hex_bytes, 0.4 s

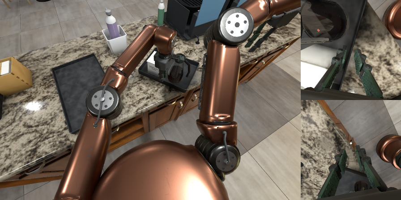R 524 411 546, 0 100 -1, 14 -1 -99, 26. L 74 573 475, 4 100 8, -48 9 -87, 23. Camera 642, 0 88 48, 100 0 0

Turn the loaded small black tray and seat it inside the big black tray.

801801800800800800CFC809822955800800800D5A
